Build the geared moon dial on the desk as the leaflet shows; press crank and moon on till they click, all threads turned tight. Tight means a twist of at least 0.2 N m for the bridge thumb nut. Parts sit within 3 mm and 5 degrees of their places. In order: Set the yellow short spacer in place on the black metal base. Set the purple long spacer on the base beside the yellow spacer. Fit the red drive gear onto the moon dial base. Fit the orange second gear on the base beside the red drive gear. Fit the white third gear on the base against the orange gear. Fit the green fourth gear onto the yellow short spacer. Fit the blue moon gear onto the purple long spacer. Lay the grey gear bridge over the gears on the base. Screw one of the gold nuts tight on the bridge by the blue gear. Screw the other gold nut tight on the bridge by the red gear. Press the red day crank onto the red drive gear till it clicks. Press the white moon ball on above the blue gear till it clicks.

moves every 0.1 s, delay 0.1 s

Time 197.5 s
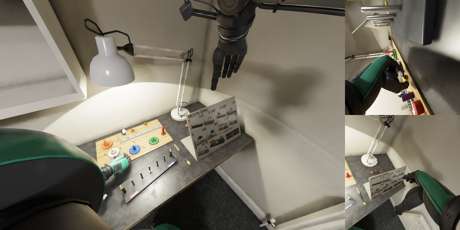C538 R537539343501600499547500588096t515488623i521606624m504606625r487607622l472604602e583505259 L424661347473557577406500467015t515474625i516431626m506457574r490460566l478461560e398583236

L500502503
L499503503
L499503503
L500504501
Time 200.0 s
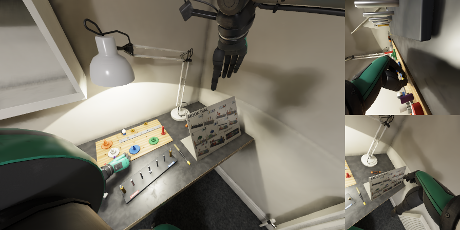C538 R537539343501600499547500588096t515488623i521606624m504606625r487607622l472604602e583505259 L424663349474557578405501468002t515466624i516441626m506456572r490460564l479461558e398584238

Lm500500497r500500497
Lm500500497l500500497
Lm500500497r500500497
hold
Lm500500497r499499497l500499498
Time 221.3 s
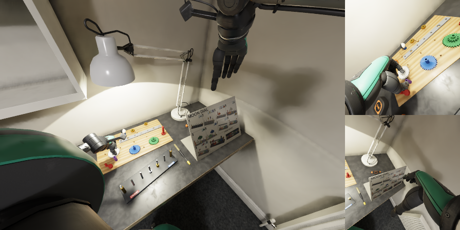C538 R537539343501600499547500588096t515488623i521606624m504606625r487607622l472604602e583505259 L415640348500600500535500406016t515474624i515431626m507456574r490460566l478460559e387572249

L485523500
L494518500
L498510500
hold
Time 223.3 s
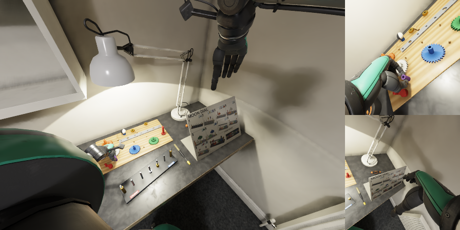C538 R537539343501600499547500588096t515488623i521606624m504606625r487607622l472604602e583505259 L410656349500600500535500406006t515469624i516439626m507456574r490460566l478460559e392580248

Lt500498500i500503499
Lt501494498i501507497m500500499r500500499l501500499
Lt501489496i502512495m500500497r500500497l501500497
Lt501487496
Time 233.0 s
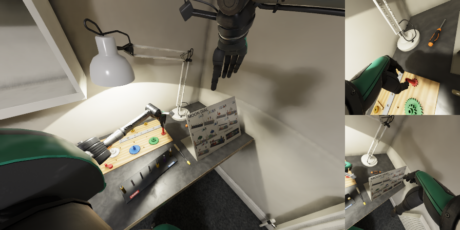C538 R537539343501600499547500588096t515488623i521606624m504606625r487607622l472604602e583505259 L480639402500600500478500402015t515474624i515431626m506457574r490460566l478461560e429586306

L495520499
L497523499t500498500i500505499
L499520499t500496500i500507499
L500514499t500496500i500506500
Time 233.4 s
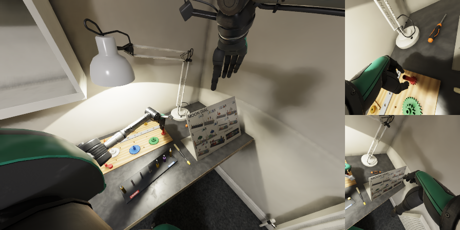C538 R537539343501600499547500588096t515488623i521606624m504606625r487607622l472604602e583505259 L479646401500600500478500402014t515474624i515432626m506457574r490460566l478461560e430588305

L500507500t499496500i500504500
Lt500496500i501505500
Li501505500
Lt500496500i500505500
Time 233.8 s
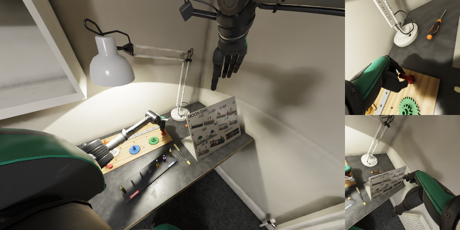C538 R537539343501600499547500588096t515488623i521606624m504606625r487607622l472604602e583505259 L478650401500600500478500402006t515469624i516439625m506457574r490460566l478461560e432588304

Lt500499499i500502499
Lt501494498i501506498m500500499r500500499l501500499
Lt501489497i502510496m500500497r500500497l501500497
Lt502487496i502511496
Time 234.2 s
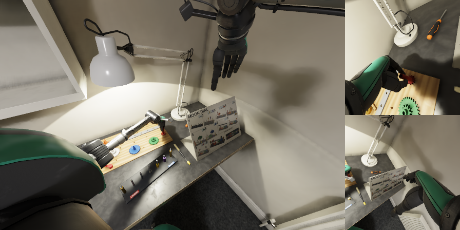C538 R537539343501600499547500588096t515488623i521606624m504606625r487607622l472604602e583505259 L478650401500600500478500402004t515468624i516442625m506457574r490460566l479461559e432588304

Lm500500497r500500497l501500497
Li501511496m500500497r500500497
L500498500m500500497l500500498
L500493500m500500497r500500497l500500498
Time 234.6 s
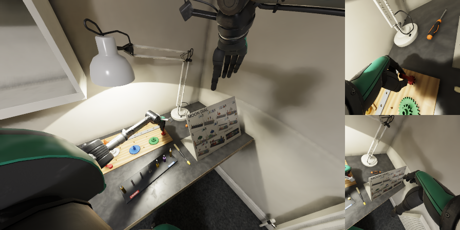C538 R537539343501600499547500588096t515488623i521606624m504606625r487607622l472604602e583505259 L478650401500600500478500402002t515466624i516442625m506457570r490460562l479461556e432588304

L500486500
L499478499i502511496m500500497r500499497l500499498
L499470498500502500500
L496463494500509500500m500500497r500499498l500499498e478487502
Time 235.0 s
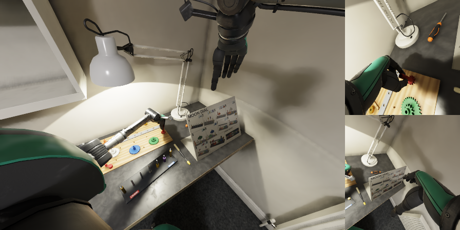C538 R537539343501600499547501588096t515488623i521606624m504606625r487607622l472604602e583505259 L478645401500600500478500402002t515466624i516443625m506456567r490460559l479460553e430588305

L494458489499515499500
L489461482499518499500
L487467476500520499500m500499499r500499499l500499499
L485476470500520500500
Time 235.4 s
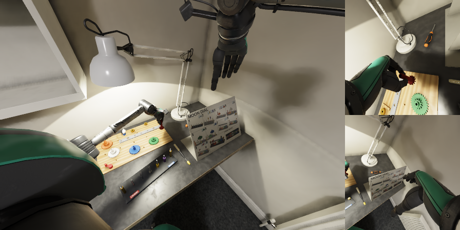C538 R537539343501600499547501588096t515488623i521606624m504606625r487607622l472604602e583505259 L477631398500600500465500407002t515466624i516443625m506456564r490459557l478459552e419582304

L484482468500520500500
L483487466499520500500r500499499
L482490466499520499500
L482491465499520499500
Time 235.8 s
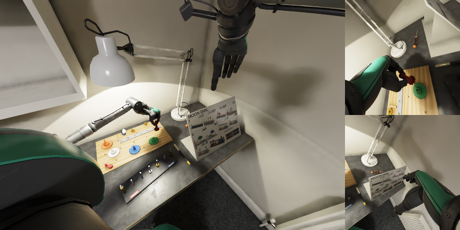C538 R537539343501600499547501588096t515488623i521606624m504606625r487607622l472604602e583505259 L470622384500600501437500422002t515466624i516443625m506455563r490458556l478458551e404574298

L482491464500520499500
L484491463500519500500
L486493462499519500500
L487496461499519500500
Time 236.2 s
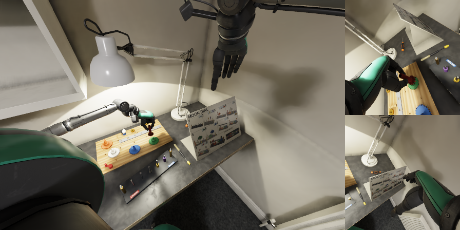C538 R537539343501600499547501588096t515488623i521606624m504606625r487607622l472604602e583505259 L464618369500600501418501443002t515466624i516443625m506455563r490457556l478458551e392561291

L486500459499519499500
L485503458500520500500
L484504457500520500500
L485505456499520500500
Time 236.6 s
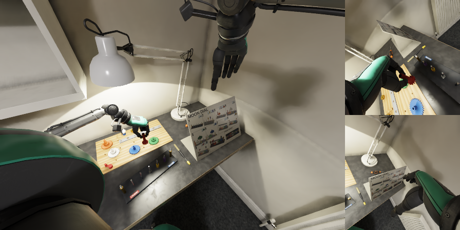C538 R537539343500600499547501588096t515488623i521606624m504606625r487607622l472604602e583505259 L459618353501600500406501467002t515466624i516443625m506455563r490457556l478458551e387564278

L485507455499520500500
L485508453500520500500
L484510451500519500500
L484512450499517500500
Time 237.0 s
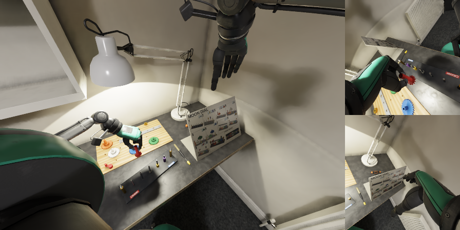C538 R537539343501600499547501588096t515488623i521606624m504606625r487607622l472604602e583505259 L453621334501600501400501495002t515466624i516443625m506455563r490457556l478458551e386570264

L485515451499514501500e505508459
L488517460499509501500e511515461
L492517472e514518467
L495514485e510512481
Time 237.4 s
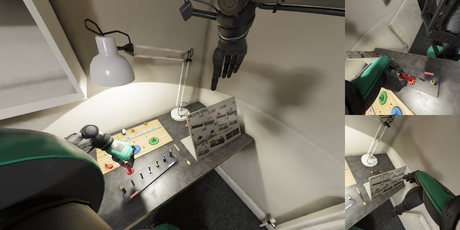C538 R537539343501600499547501588096t515488623i521606624m504606625r487607622l472604602e583505259 L447626316500600500401500515002t515466624i516443625m506455563r490457556l478458551e388573247

L498509494
hold
L500502500
hold
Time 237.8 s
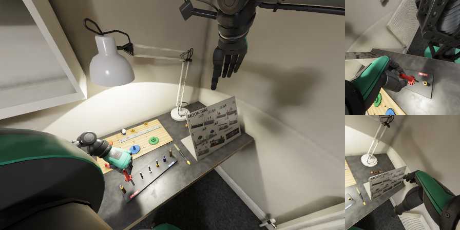C538 R537539343501600499547500588096t515488623i521606624m504606625r487607622l472604602e583505259 L446630312500600500401500515002t515466624i516443625m506455563r490457556l478458551e391576242

hold
hold
L500500500
L501502500500500499500
L502503500500500498500
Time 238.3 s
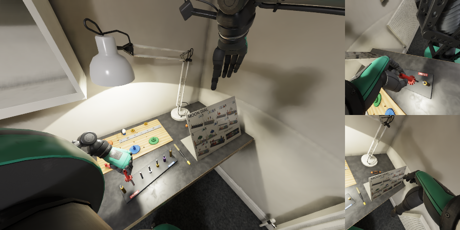C538 R537539343501600499547500588096t515488623i521606624m504606625r487607622l472604602e583505259 L446630312500600500401500515002t515466624i516443625m506455563r490457556l478458551e391576242

L502504500
L501503500500500499500
L501503499500500499500
L502503499
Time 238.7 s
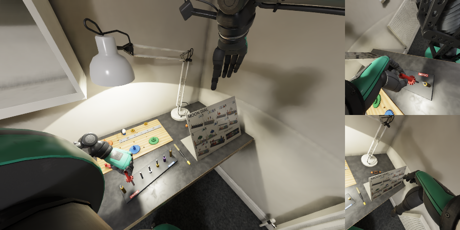C538 R537539343501600499547500588096t515488623i521606624m504606625r487607622l472604602e583505259 L446632312502600500401502515002t515466624i516443625m506455563r490457556l478458551e391577242

L501504500500500499500
L500504500
L500504500
L500504500
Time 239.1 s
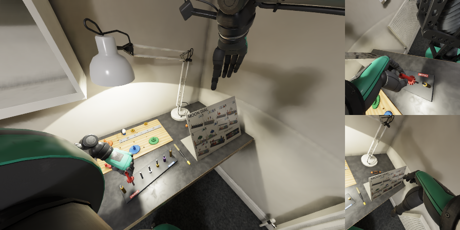C538 R537539343501600499547500588096t515488623i521606624m504606625r487607622l472604602e583505259 L447634312503600500401503516002t515466624i516443625m506455563r490457556l478458551e391578242

L500504500
L500503500
hold
hold
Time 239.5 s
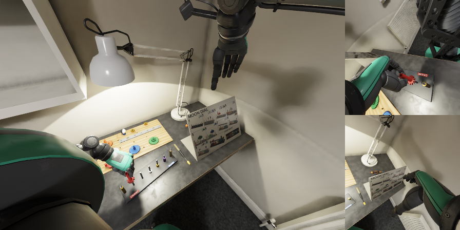C538 R537539343501600499547500588096t515488623i521606624m504606625r487607622l472604602e583505259 L447635312503600499401503515002t515466624i516443625m506455563r490457556l478458551e392578242

hold
L500508499
L500517499
L500524499
L500526499
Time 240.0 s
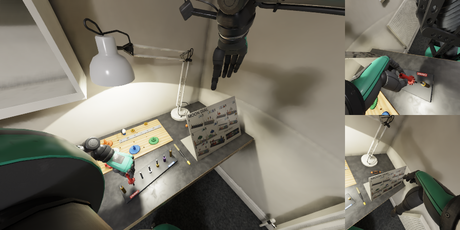C538 R537539343501600499547500588096t515488623i521606624m504606625r487607622l472604602e583505259 L447637312503600499401503515002t515466624i516443625m506455563r490457556l478458551e392579242

L500523499
L500517499
L500509499
Lt504489497
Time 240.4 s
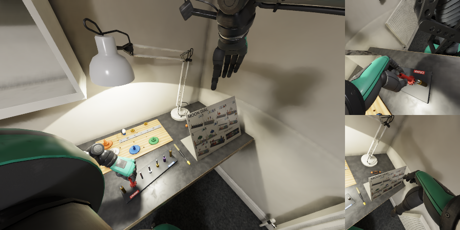C538 R537539343501600499547500588096t515488623i521606624m504606625r487607622l472604602e583505259 L447648312503600500401503515002t514466623i516442625m506455563r490457556l478458551e394581243

hold
hold
Lt502494499i501506498
L499499499t499500500i500499500
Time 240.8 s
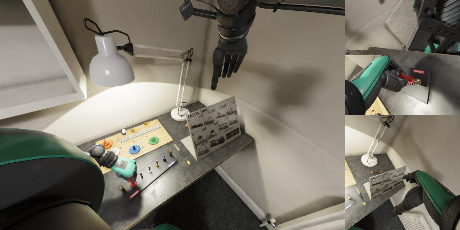C538 R537539343501600499547500588096t515488623i521606624m504606625r487607622l472604602e583505259 L447648312503600500401503515002t515466624i516442625m506455563r490457556l478458551e394581243

Lt500501500
Lt500502500i500499500
Li500499500
Lt500503500i499498500
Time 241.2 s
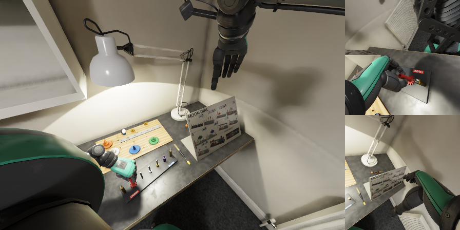C538 R537539343501600499547500588096t515488623i521606624m504606625r487607622l472604602e583505259 L447648311503600500401503515005t514468624i516440625m506455563r490457556l478458551e394581243

Lt500505500i499493500m500500502r500500503l500501503
L500499500t501505500m500501507r500501504
Lm500500505r500502507l501502506
Li500498500m500500503
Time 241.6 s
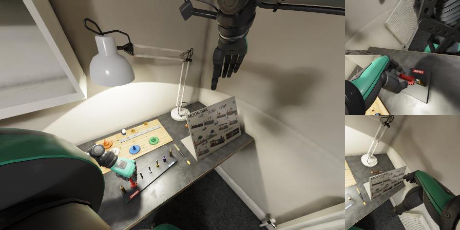C538 R537539343501600499547500588096t515488623i521606624m504606625r487607622l472604602e583505259 L447648311503600500401503515012t514472624i515434625m506456566r490458558l478459553e394581243

Lm500500502r499499503l500500503
Lm500499503r500500502l500500502
L500496500m500500502r500500502
L500489500m500500502r500501502
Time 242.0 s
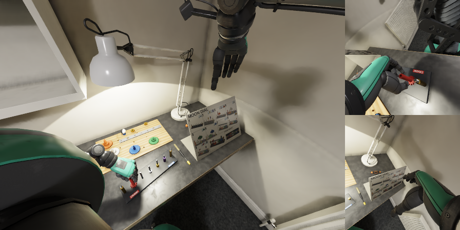C538 R537539343501600499547500588096t515488623i521606624m504606625r487607622l472604602e583505259 L447648311503600500401503515015t515474624i515432625m506456571r490459564l478461558e394581243

L498481502500499501500t500501501m500500502l501500501
L494477507500497501500m500500502
L488478514499493500500m500500502
L480483522499488500500
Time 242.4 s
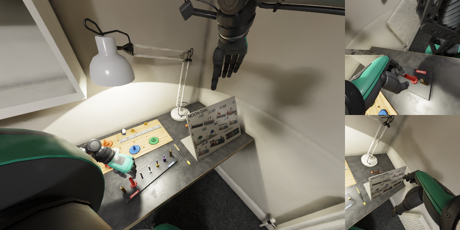C538 R537539343501600499547500588096t515488623i521606624m504606625r487607622l472604602e583505259 L445640313502600500401502513016t515475625i515432625m506456573r490459566l479461559e393579243

L474490527500484500500
L471496529500482501500
L471500530500481501500
L471500531500481501500
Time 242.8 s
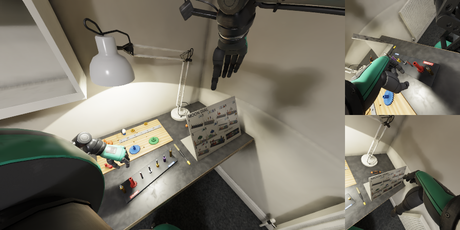C538 R537539343501600499547500588096t515488623i521606624m504606625r487607622l472604602e583505259 L436637323503600499400502493016t515475625i515432625m507456574r490459566l479461559e393580244

L469500532500480501500
L467500534500480501500
L464501536501481501500e498500516
L462501537500481502500
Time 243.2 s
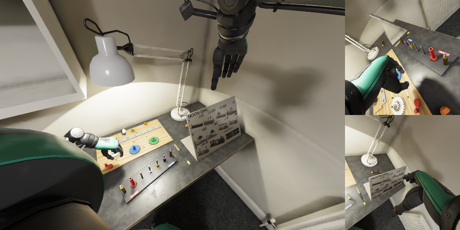C538 R537539343501600499547500588096t515488623i521606624m504606625r487607622l472604602e583505259 L422637338502600500407502462016t515475625i515432625m506456574r490459566l479461559e393582248

L462500537500481502500
L463500535500480501500
L465500532500480501500
L468500530500481501500
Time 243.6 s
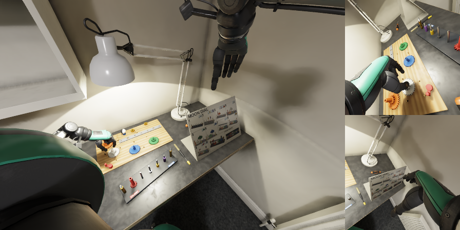C538 R537539343501600499547500588096t515488623i521606624m504606625r487607622l472604602e583505259 L406637353501600499421501438016t515475625i515432625m506456574r490459566l479461559e393581257

L469500529500481502500
L469500528500481502500
L469502528501481501500
L468505529501482501500
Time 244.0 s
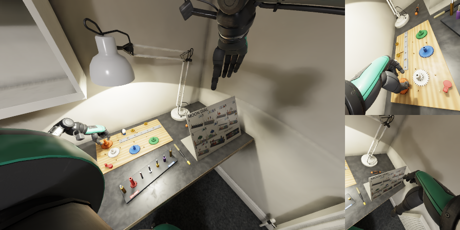C538 R537539343501600499547500588096t515488623i521606624m504606625r487607622l472604602e583505259 L395637364500600499438499421016t515475625i515432625m506456574r490459566l479461559e393580265

L471510527500486501500
L478514522
L486515513
L494511505
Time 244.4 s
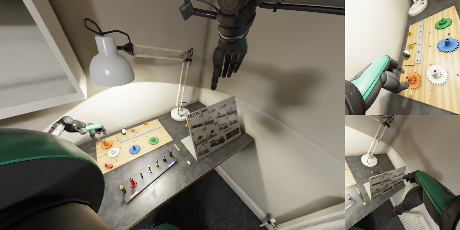C538 R537539343501600499547500588096t515488623i521606624m504606625r487607622l472604602e583505259 L382641375501600499455499411016t515475625i515432625m506456574r490459566l479461559e395579276

L499505501
hold
hold
L500500500
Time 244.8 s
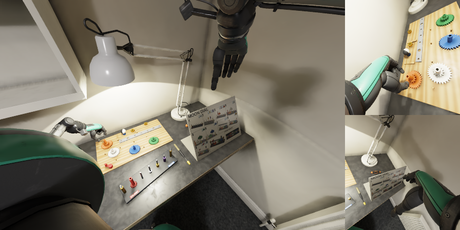C538 R537539343501600499547500588096t515488623i521606624m504606625r487607622l472604602e583505259 L381643376500600500455500411016t515475625i515432625m506456574r490459566l479461559e396580279

hold
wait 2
L502504502
L504510504
L504517504
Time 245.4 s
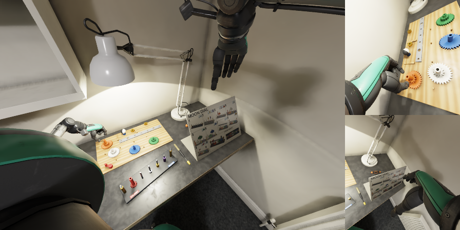C538 R537539343501600499547500588096t515488623i521606624m504606625r487607622l472604602e583505259 L382644377500600500455500411016t515475625i515432625m506456574r490459566l479461559e396580279

L502519502t500496500i500503500
L501517500t500493500i500505500
L501512499i500505500
L501506499t500494500i500505500
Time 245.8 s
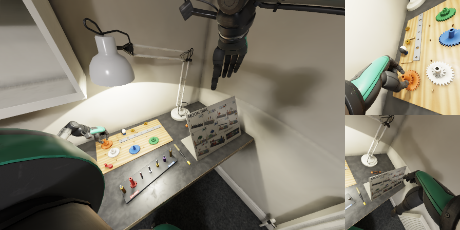C538 R537539343501600499547500588096t515488623i521606624m504606625r487607622l472604602e583505259 L382651377500600499455499411011t515471625i515434626m507456574r490459566l479461559e399582283

L500502500t500494500i500505500
Lt500494500i500505500
Lt500498499i500502499
Lt501494498i501506498
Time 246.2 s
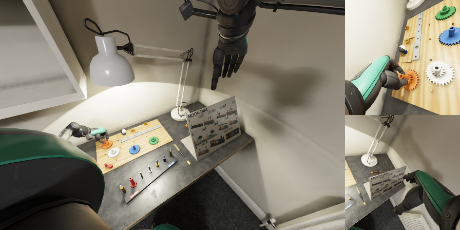C538 R537539343501600499547500588096t515488623i521606624m504606625r487607622l472604602e583505259 L382653377500600500455500411003t515466625i515439626m506456574r490459566l479461559e400582283

Lt501489496i502511496m500500497r500500497l500500498
Lt501486495i502513496
Lm500500497r500500497l501500497
Lt501489497i501511497m500500497r500500497
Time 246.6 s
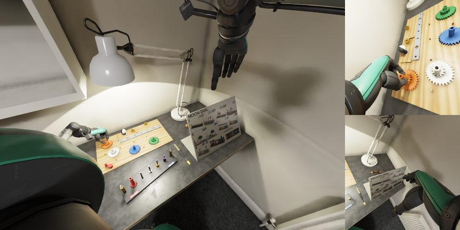C538 R537539343501600499547500588096t515488623i521606624m504606625r487607622l472604602e583505259 L382653377500600500455500411000t515464624i516441625m507456571r490459563l479461557e400582283

Lt501494498i501507498m500500497l501499498
Lt501495499i501505499m500500497r500500497l500500498
Li501505498m500500497l500500498
Lm500500497r500499498l500499498
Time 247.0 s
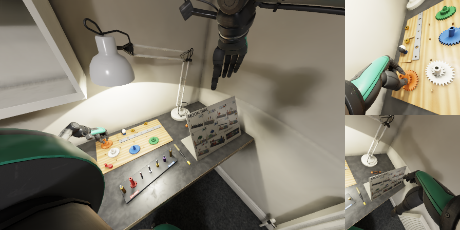C538 R537539343501600499547500588096t515488623i521606624m504606625r487607622l472604602e583505259 L382653377500600500455500411001t515465624i516441626m507456568r490460560l479460554e400582283

hold
hold
hold
L500493500
L500486500e493494495
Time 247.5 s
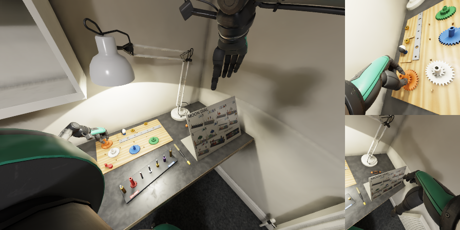C538 R537539343501600499547500588096t515488623i521606624m504606625r487607622l472604602e583505259 L382653377500600500455500411001t515465625i516441625m507456565r490459559l479459553e400582283

L500479499e489492491
L501473497501501500500e488491488
L507467493501505500500t502493497i501506498e487492485
L514462489500510500500t502491497i501508498m500500499r500499499
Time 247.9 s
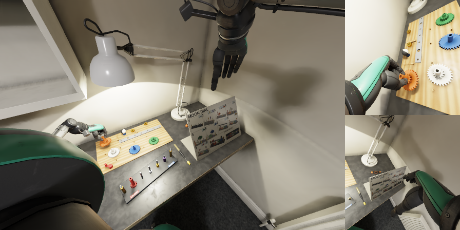C538 R537539343501600499547501588096t515488623i521606624m504606625r487607622l472604602e583505259 L383644377500600500454500411001t515465625i516441625m507456565r490459559l479459553e397580280

L523466480499515500500t502490497i501509497r500499498l500499499
L531471474500517499500t501490497i501511497m500500498
L536481469500518499500t502488496i502512496r499499498l500499499
L539488468500519499500i502512496l500500499
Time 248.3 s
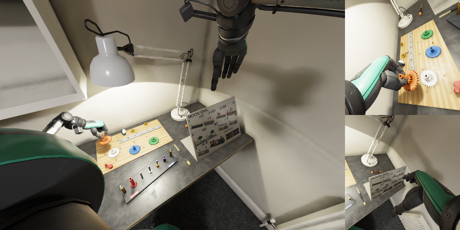C538 R537539343501600499547501588096t515488623i521606624m504606625r487607622l472604602e583505259 L393631368499600501436500423001t515464624i516441625m507455564r490458557l478458552e392578271

L541495466499519499500
L543498466499519499500t501488496m500499499
L543500466500519499500
L543500466500518499500e500502480
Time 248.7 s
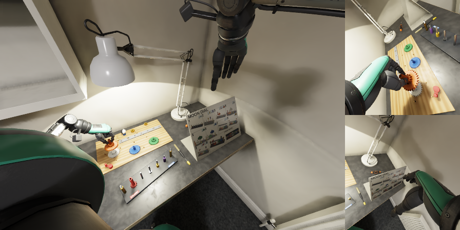C538 R537539343501600499547501588096t515488623i521606624m504606625r487607622l472604602e583505259 L410629355499600501418500443001t516464624i516441625m507455563r490457556l478458551e392580260

L543500465499518499500e499500483
L543500466499519500500e500500486
L543499468500519499500e500499490
L542498470500519499500e500499493
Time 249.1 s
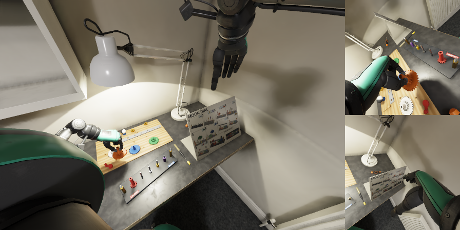C538 R537539343501600499547500588096t515488623i521606624m504606625r487607622l472604602e583505259 L428629340499600501406499466001t516464624i516441625m507455563r490457556l478458551e392580253

L543497470500519499500e499499496
L543496469499518499500
L542498470499516499500
L538500473500512499500
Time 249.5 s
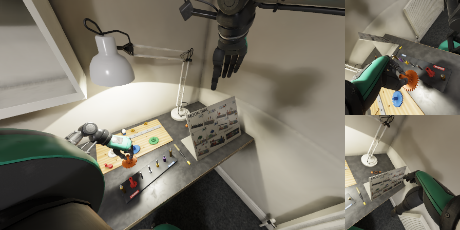C538 R537539343501600499547501588096t515488623i521606624m504606625r487607622l472604602e583505259 L445628328500600501400500491001t516464624i516441625m507455563r490457556l478458551e391579250

L530506479500506500500
L521510485
L511510492t501490497i502511496
L504507497500500499500t501491498i502510497
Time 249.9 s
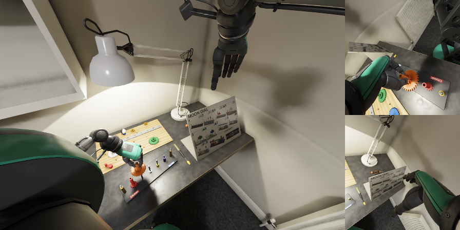C538 R537539343501600499547500588096t515488623i521606624m504606625r487607622l472604602e583505259 L456631320499600501400499499001t516464624i516441625m507455563r490457556l478458551e392580250

Lt500495499i500506498
L500501500i500505499m500501502r500500501l501500501
Ll501501501
Li501505498m500501502r500501502
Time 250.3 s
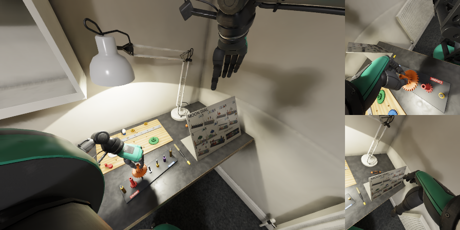C538 R537539343501600499547500588096t515488623i521606624m504606625r487607622l472604602e583505259 L457632319500600501400500499002t515465625i516441625m507455563r490457556l478458551e392580249

Lm500500502l500501501
hold
hold
hold
